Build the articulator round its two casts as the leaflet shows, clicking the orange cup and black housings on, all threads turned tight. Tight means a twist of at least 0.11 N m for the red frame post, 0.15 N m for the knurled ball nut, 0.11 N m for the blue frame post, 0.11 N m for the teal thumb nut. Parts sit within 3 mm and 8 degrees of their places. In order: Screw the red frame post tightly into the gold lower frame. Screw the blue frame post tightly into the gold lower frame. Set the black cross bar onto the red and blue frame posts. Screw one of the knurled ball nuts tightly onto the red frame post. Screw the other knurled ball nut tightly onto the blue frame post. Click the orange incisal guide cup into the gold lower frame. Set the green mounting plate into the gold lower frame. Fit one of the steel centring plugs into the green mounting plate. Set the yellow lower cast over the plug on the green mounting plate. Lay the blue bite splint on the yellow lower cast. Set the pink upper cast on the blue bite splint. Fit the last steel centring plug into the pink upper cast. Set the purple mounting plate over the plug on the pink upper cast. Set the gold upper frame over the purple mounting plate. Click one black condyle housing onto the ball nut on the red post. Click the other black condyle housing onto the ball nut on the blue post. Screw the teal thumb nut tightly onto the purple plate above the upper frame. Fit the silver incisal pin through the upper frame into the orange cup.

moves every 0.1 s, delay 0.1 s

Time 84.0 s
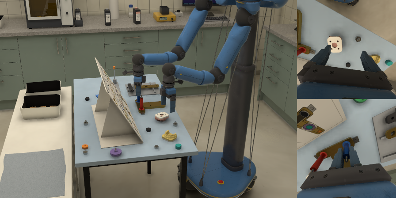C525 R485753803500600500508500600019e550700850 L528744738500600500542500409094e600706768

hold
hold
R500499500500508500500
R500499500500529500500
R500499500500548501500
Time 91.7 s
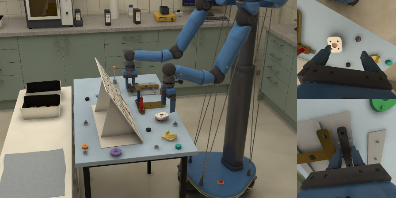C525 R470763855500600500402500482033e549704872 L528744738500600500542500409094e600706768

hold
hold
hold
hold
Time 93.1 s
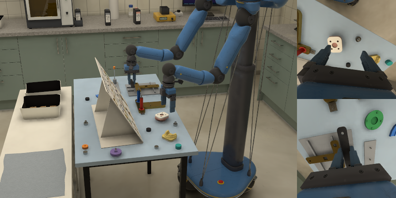C525 R475747838500600500402500482023e549703864 L528744738500600500542500409094e600706768

R513474453
R513479452
R514487450
R515495449
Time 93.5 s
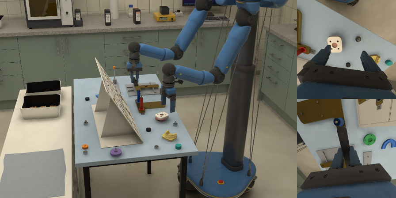C525 R480737817500600500402500482023e547700854 L528744738500600500542500409094e600706768

R514498452
R512498456
R510499464
R508500473
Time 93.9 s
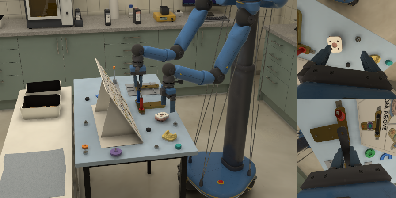C525 R486736796500600500402500482023e547695844 L528744738500600500542500409094e600706768

R505504483
R503507491
R501505496
hold
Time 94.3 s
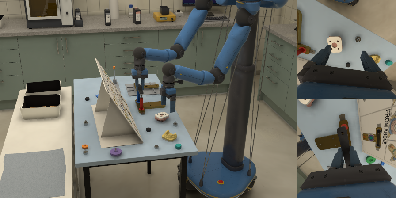C525 R488738790500600500402500482023e547694842 L528744738500600500542500409094e600706768

hold
hold
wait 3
R500501500
R500502500
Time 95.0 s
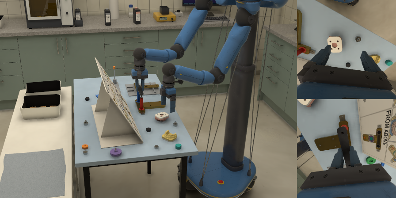C525 R488739789500600500402500482023e547694842 L528744738500600500542500409094e600706768

R500504500
R500505500
R501505501
R501505501
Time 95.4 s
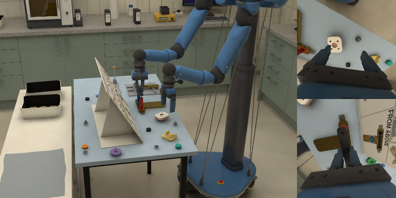C525 R488741789500600500402500482023e547694842 L528744738500600500542500409094e600706768

R500505500
R500505500
R500505500
R501505500
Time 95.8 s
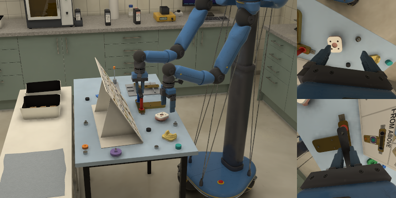C525 R488744789500600500402500482023e547694842 L528744738500600500542500409094e600706768

R501505500
R500505500
R500503500
hold
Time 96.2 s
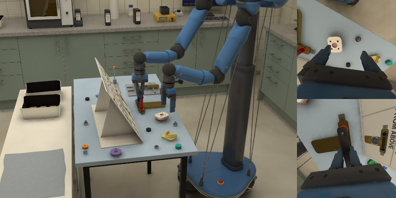C525 R488745789500600500402500482023e547694842 L529744738500600500542500409094e600706768

hold
R499500500
hold
R500500500
hold
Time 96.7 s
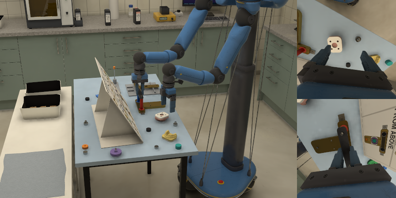C525 R488745789500600500402500482023e547694842 L528744738500600500542500409094e600706768

R500500500500500500510 L500499500500500500460
L500500500500500500460
L500500500500500500460
L500500500500500500460
L500500500500500500462
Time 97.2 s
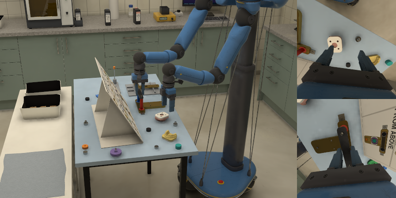C525 R488745789500600500402500482033e547694842 L528744738500600500542500409070e600706768

hold
hold
hold
hold
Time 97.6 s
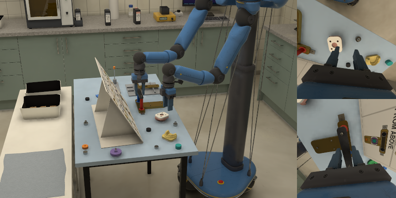C525 R488745789500600500402500482033e547694842 L528744738500600500542500409039e600706768

hold
hold
R501496500 L503502498500498500500
R501490501 L508507495500495500500
R499486505500499500500 L512512491500492500500
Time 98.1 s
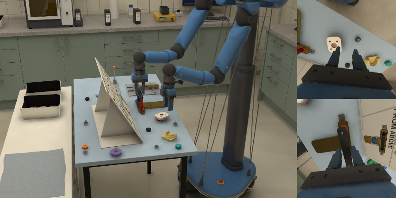C525 R488743789500600500402500482033e547694842 L530746737500600500546500411039e601707768

R496485511500497500500 L516516488500490500500
R492487519500494500500 L517517488500489500500
R489491527500492500500 L516517489500489500500
R485496534500490500500 L512514491499491500500
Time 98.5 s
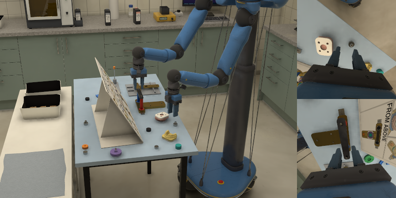C525 R485738797500600500403500474033e546696846 L537753732500600501559501420039e607709767

R482500540500488500500 L509510493499494500500
R481503544500487500500 L506506496500496500500
R481506545500486500500
R481507545501486500500
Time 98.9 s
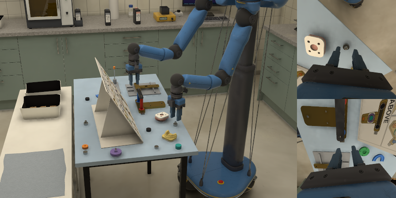C525 R476739816500600499411500455033e544698855 L540756730500600500565500424039e609710768

R481507545501486500500
R482507542500487500500
R484506539500488500500
R486505534501490500500
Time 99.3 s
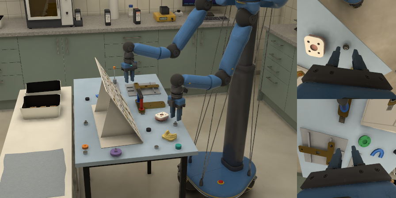C525 R468742835501600499422500438033e542699863 L540756730500600500565500424039e609710768

R488505528501492501500
R490503522500493501500
R493502516500495500500
R496501509500497500500
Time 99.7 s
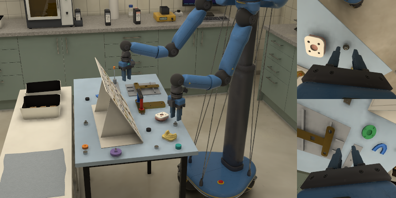C525 R464744846500600500429500430033e540698867 L539756730500600500565500424039e609710768

hold
R500500501
hold
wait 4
L500507500
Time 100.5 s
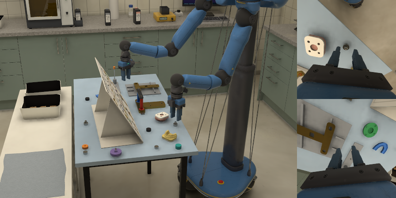C525 R464744847500600500429500429033e540698867 L539756730500600500565500424039e609710768

L500515501
L500519501
L500519501
L500516500
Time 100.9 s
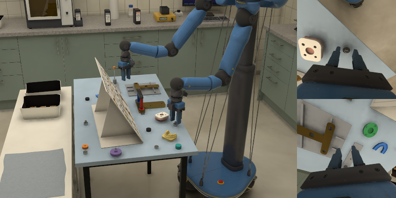C525 R464744846500600500429500429033e540698867 L539764730500600500565500424039e609710768

L500511500
L500505500
L501502500
hold
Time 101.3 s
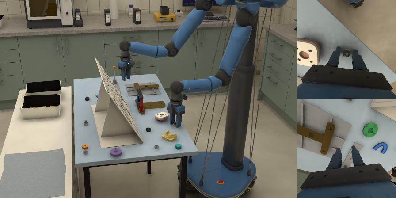C525 R464744846500600500429500429033e540698867 L539767730500600500565500424039e609710768

hold
L500499500500500500461
hold
hold
hold
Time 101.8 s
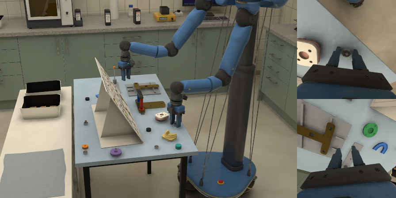C525 R464744846500600500429500429033e540698867 L539767730500600500565500424024e609710768

hold
hold
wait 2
L500492500
L499483501
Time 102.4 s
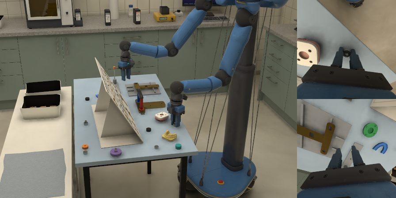C525 R464744846500600500429500429033e540698867 L539766730500600500565500424024e609710768

L496479504500499500500
L492479508500497500500
L485481514500495500500
L478483521500493500500
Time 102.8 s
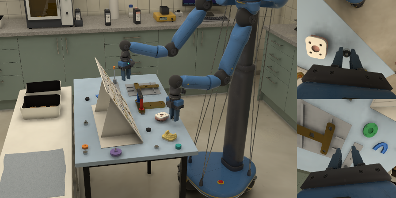C525 R464744846500600500429500429033e540698867 L536757733500600500568500427024e607709768

L471483527500491500500
L467483531500490500500
L465483532500490500500
L465482533500490500500
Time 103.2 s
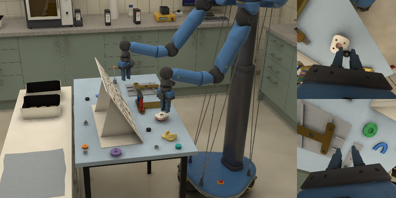C525 R464744846500600500429500429033e540698867 L521750747500600499578499437024e596705770

L465482533500489500500
L465482532500489501500
L466482531501490501500
L467482531501490500500
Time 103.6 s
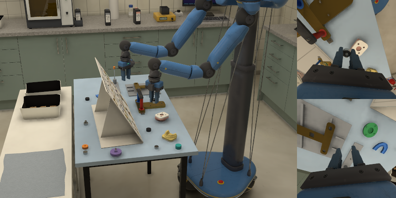C525 R464744846500600500429500429033e540698867 L506742761500600500587500451024e583697774

L470485529500491500500
L473488525500492501500
L478492520500493501500
L483496516500495500500
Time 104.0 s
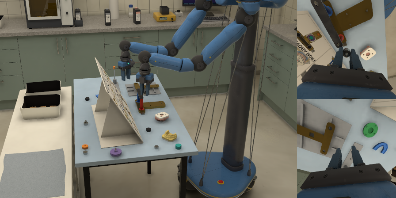C525 R464744847500600500429500429033e540698867 L494737773501600500593499463024e572689778

L489501510500497500500
L494505505500498501500
L499505502
hold
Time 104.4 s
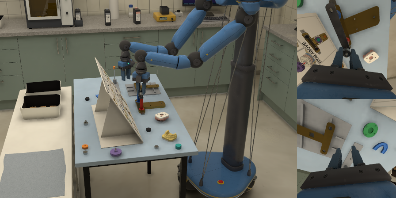C525 R464744846500600500429500429033e540698867 L490738776500600500594500466024e570686780

hold
hold
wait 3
L500500500
L500502501
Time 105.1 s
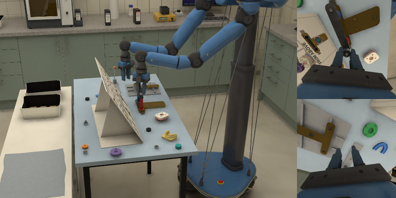C525 R464744846500600500429500429033e540698867 L490738776500600500594500466024e570686780

L500503502
L500504502
L500505501
L501505500501500500500
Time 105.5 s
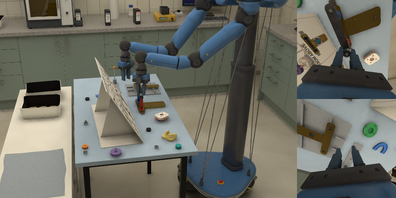C525 R464744847500600500429500429033e540698867 L490740776500600499594500466024e570686780

L501505500
L500505500
hold
hold
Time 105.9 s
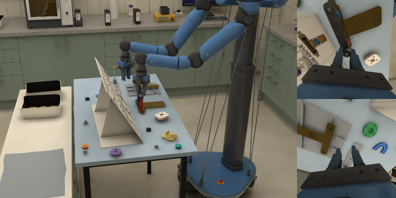C525 R464744846500600500429500429033e540698867 L490742776500600500594500466024e570686780

hold
L500502500500523500500
L500502500500545500500
L500502500500552500500
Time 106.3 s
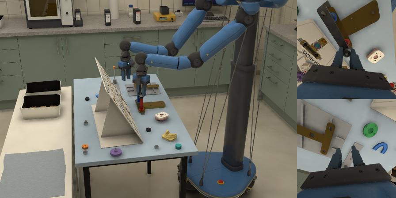C525 R464744847500600500429500429033e540698867 L490742776500600500578500437024e570686780

L500502500500553500500
L501502500500554500500
L501502500500554500500
L500502500500553500500
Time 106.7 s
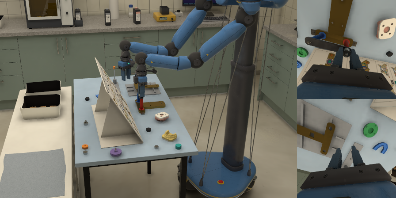C525 R464744847500600500429500429033e540698867 L490742776500600500507500400024e570686780

L500502500500553500500
L501502500500554500500
L501502500500554500500
L500502500500553500500
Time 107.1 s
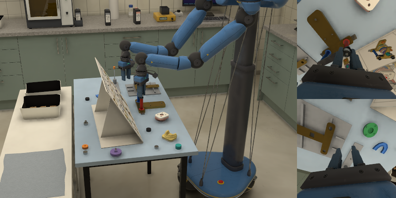C525 R464744847500600500429500429033e540698867 L490742776500600500433500426024e570687780

L500502500500553500500
L500502500500554500500
L500502500500554500500
L500502500500554500500
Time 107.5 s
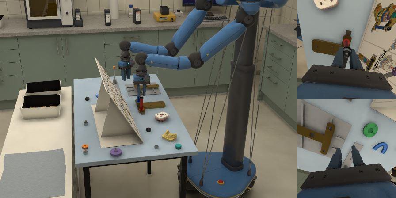C525 R464744847500600500429500429033e540698867 L490742776500600500400500499024e570686780

L500502500500553500500
L500502500500553500500
L500502500500554500500
L500502500500554500500
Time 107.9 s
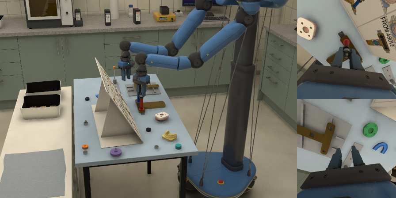C525 R464744847500600500429500429033e540698867 L490742776500600500423500564024e570686780

L500502500500550500500
L500502500500530500500
L500502500500510500500
hold
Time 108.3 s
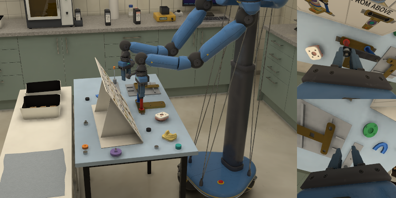C525 R464744847500600500429500429033e540698867 L490742776500600500471500596024e570686780

hold
L500500500
hold
hold
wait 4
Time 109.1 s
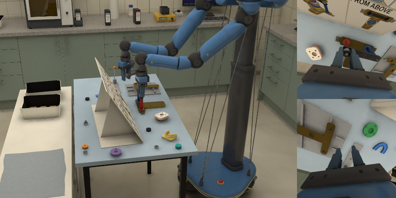C525 R464744846500600500429500429033e540698867 L490742776500600500471500596024e570686780

hold
L500500500500500500510
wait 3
L500499500500495500500
L500499500500473500500
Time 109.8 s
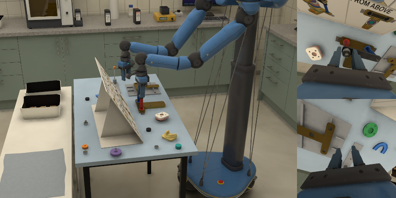C525 R464744847500600500429500429033e540698867 L490742776500600500471500596034e570686780

L500500500500452500500
L501500500500444500500
L501499500500443500500
L500500500500442500500
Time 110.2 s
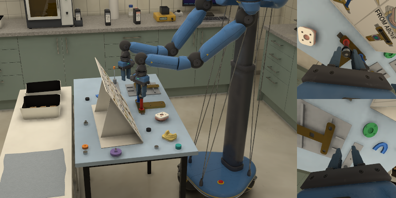C525 R464744846500600500429500429033e540698867 L490742776500600500415500552034e570687780

L500500500500442500500
L500499500500442500500
L501500500500442500500
L500500501500443500500
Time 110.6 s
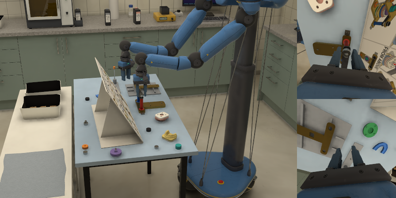C525 R464744846500600500429500429033e540698867 L490742776500600500406500466034e570687780

L500500501500443500500
L500499500500442500500
L501499500500442500500
L501499500500442500500
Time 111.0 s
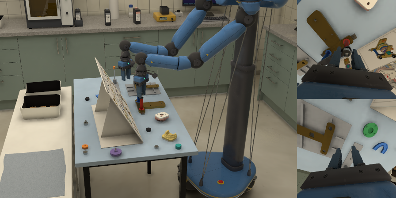C525 R464744847500600500429500429033e540698867 L490742776500600500467500406034e570686780

L500500500500442500500
L500500500500443500500
L500500500500443500500
L501500500500442500500
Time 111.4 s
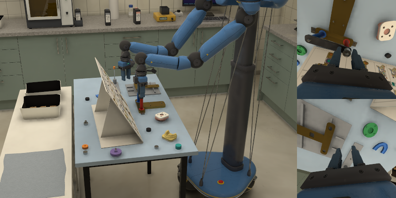C525 R464744846500600500429500429033e540698867 L490742776500600500542500409034e570686780

L501500500500442500500
L500500500500442500500
L500499500500442501500
L500499501500443501500
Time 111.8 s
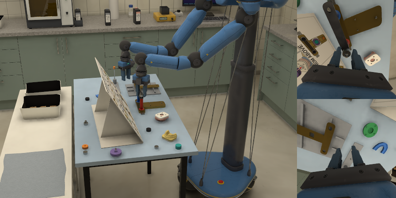C525 R464744846500600500429500429033e540698867 L490742776501600500597499477034e570686780

L501500501500443500500
L500500500500442500500
L500500500500442500500
L500499500500442500500
